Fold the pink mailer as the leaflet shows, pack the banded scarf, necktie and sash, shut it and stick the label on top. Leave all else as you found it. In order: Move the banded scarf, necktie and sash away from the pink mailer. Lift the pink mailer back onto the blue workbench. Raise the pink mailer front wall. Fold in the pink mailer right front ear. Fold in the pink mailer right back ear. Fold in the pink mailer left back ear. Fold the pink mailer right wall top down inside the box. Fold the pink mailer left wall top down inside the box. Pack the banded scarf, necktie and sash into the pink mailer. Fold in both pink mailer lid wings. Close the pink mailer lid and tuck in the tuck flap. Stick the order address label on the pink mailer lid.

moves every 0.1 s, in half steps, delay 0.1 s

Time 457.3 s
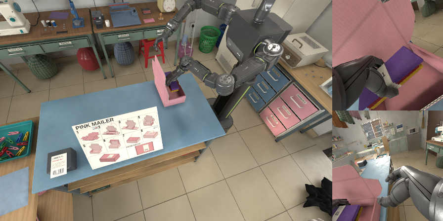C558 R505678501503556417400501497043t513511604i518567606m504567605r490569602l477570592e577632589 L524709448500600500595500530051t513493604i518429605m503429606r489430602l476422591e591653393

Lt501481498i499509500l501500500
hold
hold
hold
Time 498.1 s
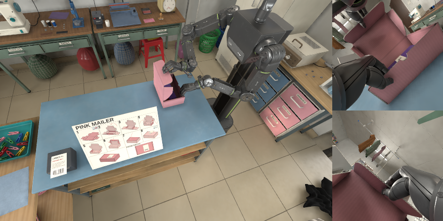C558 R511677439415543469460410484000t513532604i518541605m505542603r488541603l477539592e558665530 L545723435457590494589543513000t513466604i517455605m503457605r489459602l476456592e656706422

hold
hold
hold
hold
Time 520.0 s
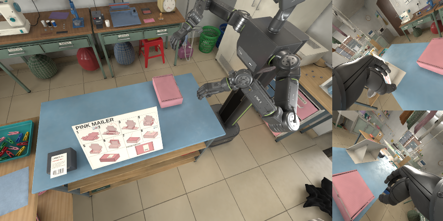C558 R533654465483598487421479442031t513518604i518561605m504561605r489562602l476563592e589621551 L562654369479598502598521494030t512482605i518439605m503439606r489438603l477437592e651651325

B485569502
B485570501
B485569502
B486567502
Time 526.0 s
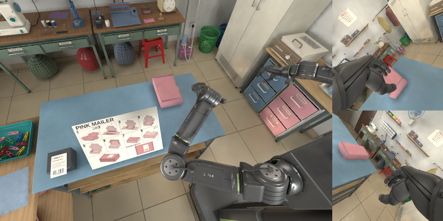C558 R646654407487598516439479576031t513518604i518561605m504561605r489562602l476563592e737621357 L551654375501598521497521402030t512482605i518439605m503439606r489438603l477437592e514651286

B503547501
B503552501
B504555500
B504559500
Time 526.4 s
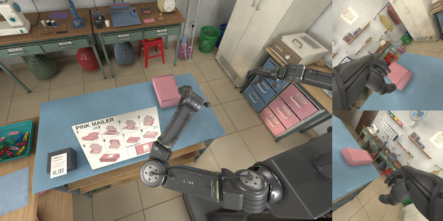C558 R628654402486598516439479576031t513518604i518561605m504561605r489562602l476563592e719621352 L533654370501598521498521402030t512482605i518439605m503439606r489438603l477437592e495651281

B504562500
B504565500
B504567500
B504569501
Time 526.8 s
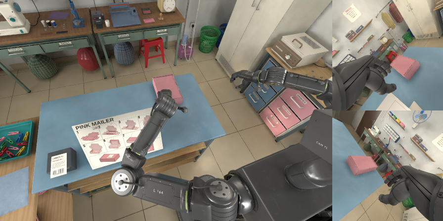C558 R603654395487598516439479576031t513518604i518561605m504561605r489562602l476563592e694621345 L508654363501598521498521402030t512482605i518439605m503439606r489438603l477437592e471651274

B504571501
B504573500
B504574500
B504574501
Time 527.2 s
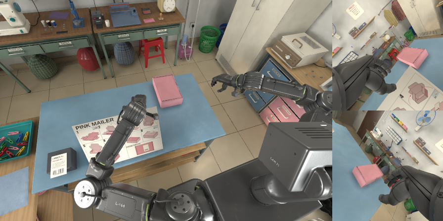C558 R574654387487598516439479576031t513518604i518561605m504561605r489562602l476563592e665621337 L479654355501598521498521402030t512482605i518439605m503439606r489438603l477437592e442651266

B504574501
B504574500
B505574500
B505573500
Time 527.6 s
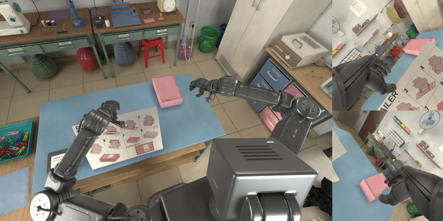C558 R544654379487598516439479576031t513518604i518561605m504561605r489562602l476563592e635621329 L449654347501598521498521402030t512482605i518439605m503439606r489438603l477437592e412651258

B504571501
B504569501
B504567500
B504565500
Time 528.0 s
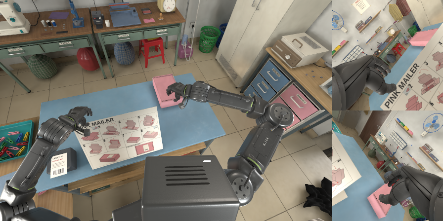C558 R514654371487598516438479576031t513518604i518561605m504561605r489562602l476563592e606621321 L419655339501598521498521402030t512482605i518439605m503439606r489438603l477437592e383651249

B503562500
B503559500
B503555500
B503551501
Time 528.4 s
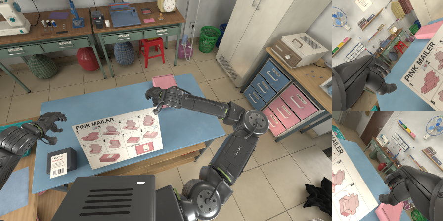C558 R489654364487598516438479576031t513518604i518561605m504561605r489562602l476563592e581621314 L394655331501598521498521402030t512482605i518439605m503439606r489438603l477437592e358651242

B503547501
B503543500
B503539500
B502534500
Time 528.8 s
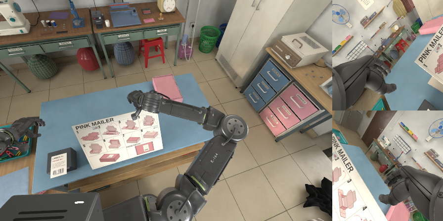C558 R467654358487598516438479576031t513518604i518561605m504561605r489562602l476563592e558621308 L373655325501598521498521402030t512482605i518439605m503439606r489438603l477437592e335651236

B501529500
B501524500
B501519500
B501513500
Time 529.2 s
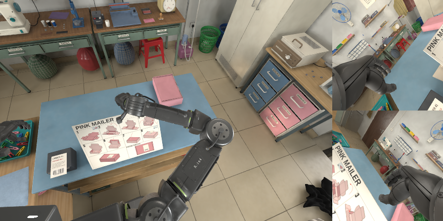C558 R457654355487598516438479576031t513518604i518561605m504561605r489562602l476563592e549621305 L362654322501598521498521402030t512482605i518439605m503439606r489438603l477437592e326651233

B501508500
hold
hold
hold
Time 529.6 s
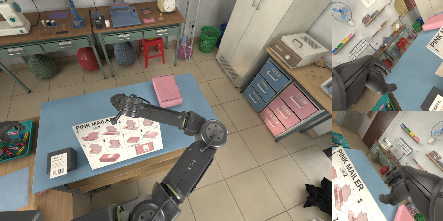C558 R453654354487598516438479576031t513518604i518561605m504561605r489562602l476563592e545621304 L359655322501598521498521402030t512482605i518439605m503439606r489438603l477437592e323651232

hold
hold
hold
L496518483507512496500
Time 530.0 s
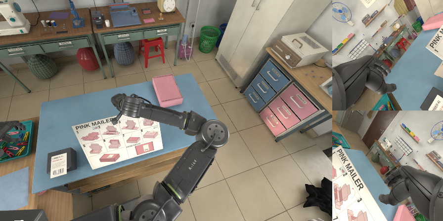C558 R454654354487598516438479576031t513518604i518561605m504561605r489562602l476563592e546621304 L359654322501598521498521402030t512482605i518439605m503439606r489438603l477437592e323651232

L494536466516522492500
L494550451524532487500
L493552447526534486500
L493552447524534485500
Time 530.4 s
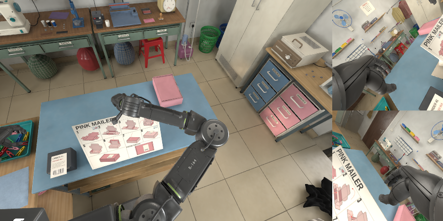C558 R454654354487598516438479576031t513518604i518561605m504561605r489562602l476563592e546621304 L358659318507596527489528405030t512482605i518439605m503439606r489438603l477437592e321651221

L494554451524534485500
L494554451524536485500
L491554452524534485500
L489552454524532485500
